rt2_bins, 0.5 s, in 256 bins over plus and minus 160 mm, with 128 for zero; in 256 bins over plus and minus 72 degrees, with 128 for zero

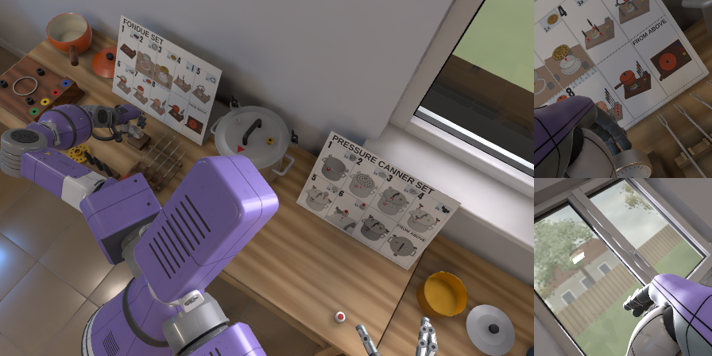R 358 -301 512, 51 86 -7, 84 -47 27, 96, tips 15 -12 123, 21 106 124, 4 106 125, -13 107 122. L 179 649 76, 0 0 -100, -91 -41 0, 35, tips 15 -22 124, 24 -72 125, 7 -72 125, -10 -40 66. Base. Camera 73 -234 1335, 28 35 -90, 84 -55 5

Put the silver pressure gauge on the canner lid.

0 128 128 128 128 128 128 0 128 128 128 128 128 128 128 128 128 128 128 128 128 128 128 128 128 128 214 128 119 128 128 137 128 127 137 128 128 128 128 128 128 128
